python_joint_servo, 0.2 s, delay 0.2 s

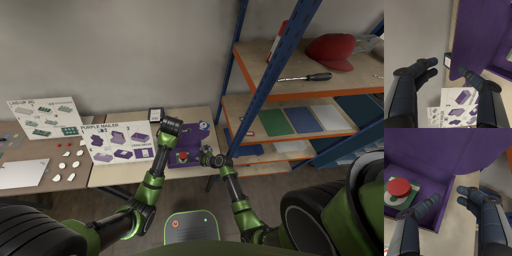R joints -6 -14 94 44 -56 32, 514 -116 112, 79 7 -61, 33 -89 32, 31, tips 0 -23 144, 12 25 146, -12 25 146. L joints -27 8 111 -6 -107 25, 583 36 316, 80 0 -59, -59 0 -80, 38, tips 0 28 146, 12 -27 147, -12 -27 147. Torso joints 817. Base. Head -6 56. Camera 105 -8 991, 56 -6 -83, -10 -99 0
right.servo_j([-0.098, -0.238, 1.646, 0.773, -0.983, 0.556])
right.gripper.move(0.031)
right.move_thumb(0.000, -0.023, 0.144)
right.move_index(0.012, 0.025, 0.146)
right.move_middle(-0.012, 0.025, 0.146)
left.servo_j([-0.471, 0.137, 1.943, -0.113, -1.865, 0.429])
left.gripper.move(0.038)
left.move_thumb(0.000, 0.028, 0.146)
left.move_index(0.012, -0.027, 0.147)
left.move_middle(-0.012, -0.027, 0.147)
torso.move(0.817)
base.move(0.000, 0.000, 0.000)
head.move(-0.104, 0.976)

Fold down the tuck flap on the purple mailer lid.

right.servo_j([-0.100, -0.228, 1.632, 0.774, -0.980, 0.555])
right.gripper.move(0.036)
right.move_thumb(0.000, -0.027, 0.145)
right.move_index(0.012, 0.026, 0.147)
right.move_middle(-0.012, 0.026, 0.147)
left.servo_j([-0.442, 0.175, 1.878, -0.108, -1.833, 0.406])
left.move_thumb(0.000, 0.029, 0.146)
